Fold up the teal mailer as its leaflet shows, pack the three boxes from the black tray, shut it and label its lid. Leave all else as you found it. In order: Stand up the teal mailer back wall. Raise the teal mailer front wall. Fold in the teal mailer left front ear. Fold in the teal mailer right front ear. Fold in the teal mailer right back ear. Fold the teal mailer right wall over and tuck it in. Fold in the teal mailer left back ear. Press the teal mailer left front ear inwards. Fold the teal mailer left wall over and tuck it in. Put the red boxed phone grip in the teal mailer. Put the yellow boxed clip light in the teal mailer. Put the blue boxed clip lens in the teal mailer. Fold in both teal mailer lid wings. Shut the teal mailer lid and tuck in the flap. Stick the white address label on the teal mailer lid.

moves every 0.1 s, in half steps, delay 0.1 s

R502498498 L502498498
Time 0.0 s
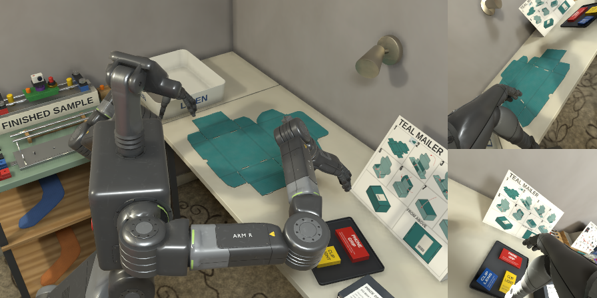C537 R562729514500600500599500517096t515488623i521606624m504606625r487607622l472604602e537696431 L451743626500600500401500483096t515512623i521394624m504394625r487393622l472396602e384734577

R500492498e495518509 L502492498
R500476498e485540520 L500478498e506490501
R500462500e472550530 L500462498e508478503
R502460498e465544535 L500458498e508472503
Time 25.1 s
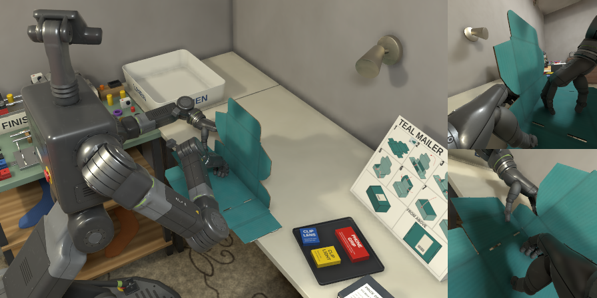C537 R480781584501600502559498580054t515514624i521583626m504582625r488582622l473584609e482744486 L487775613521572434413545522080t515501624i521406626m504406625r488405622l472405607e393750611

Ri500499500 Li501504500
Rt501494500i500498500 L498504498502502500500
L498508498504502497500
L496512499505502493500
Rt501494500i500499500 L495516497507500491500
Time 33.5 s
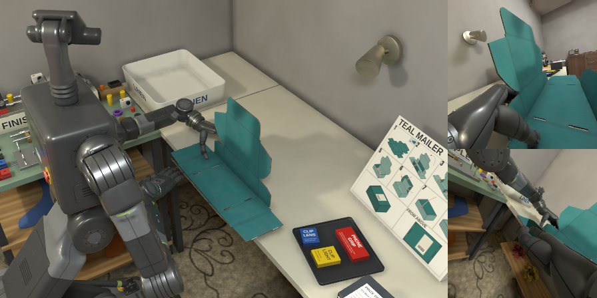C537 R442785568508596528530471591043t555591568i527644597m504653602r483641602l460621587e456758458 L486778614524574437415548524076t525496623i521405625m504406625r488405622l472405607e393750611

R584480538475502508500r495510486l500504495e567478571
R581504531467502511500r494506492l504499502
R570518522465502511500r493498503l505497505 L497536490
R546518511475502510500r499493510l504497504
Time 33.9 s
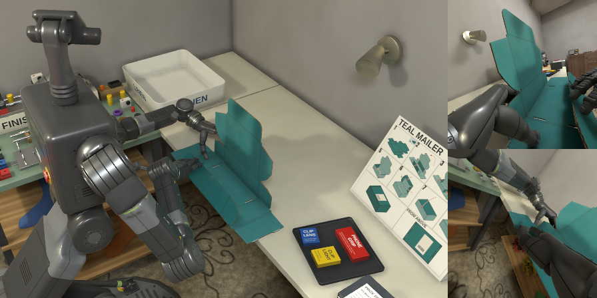C537 R456781574504599513530487594043t555591568i527644597m506653602r480652586l457626580e468754471 L486778614524574437415548524076t525496623i521405626m504406625r488405622l472405607e393750611

R527516502486504504500m490498502r503493510l502499502 Li501502500
R497510496502506500500m480494507r505495507
R470502488518506495500m481491511r509492510 L497538492i501502500
R440504474525506494500m481488513r512489512
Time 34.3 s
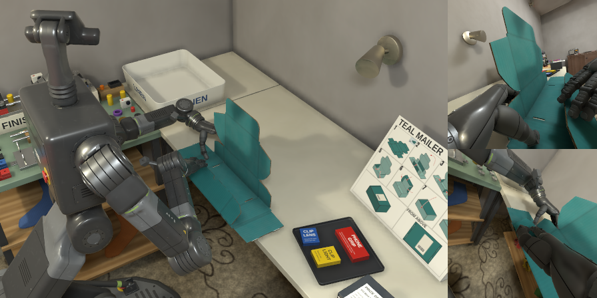C537 R459781575503600509528490595044t555591568i527644597m513656598r478648594l461624584e471753473 L486778614524574437416548524075t524496623i521406626m504406625r488405622l472405607e393750611

R418516462527504494500m483487512r515486514 L494536489
R417536460523502493500m492493506r505494505e423522428 Lt485516497
R428550462518502495500m500503497r499505495e430514436
R454540476510500499500m506507492r497509491
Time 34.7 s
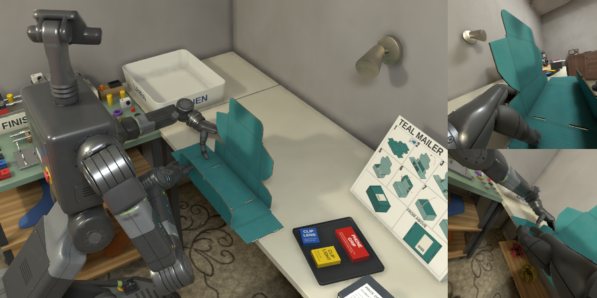C537 R446783570509596527529471591038t555591568i527644597m496645611r486635607l461624584e459757460 L487778614524574437415547524075t526496623i521406625m504406625r488405622l472405607e393750611

R480518489m507509491r497509492
R500504498500500500500m506508491 Li501502500
R502502500m503506492r499501498
hold
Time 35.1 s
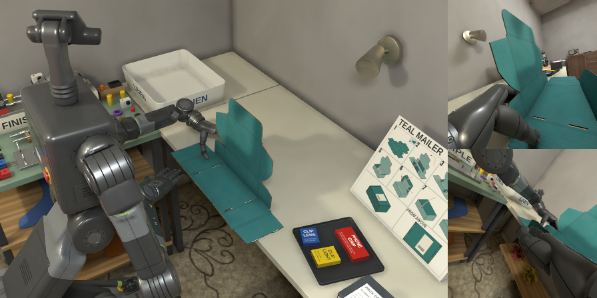C537 R440788567510594532529467590041t555591568i527644597m503650606r483645598l461624584e453758455 L487778614524574437415548524075t526495623i521406625m504406625r488405622l472405607e393750611

hold
R522496469494498503500
R541492437490496503500
R558492415488496502500
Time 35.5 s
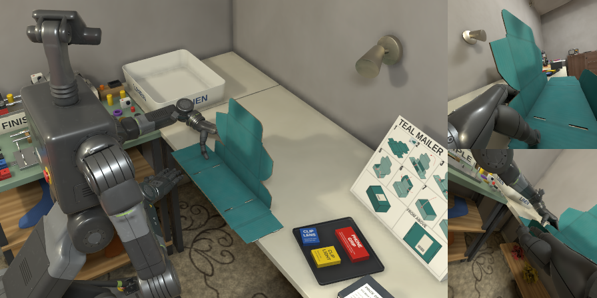C537 R440788566510595531529468590042t555591568i527644597m504652604r483645597l461624584e454758454 L487778614524574437415547524074t526495623i521406625m504406625r488405622l472405607e393750611

R556492413488494504500e562440424
R556490413486494504500e564432424
R554490415486494504500e558424427
R554492415486494504500e550418428
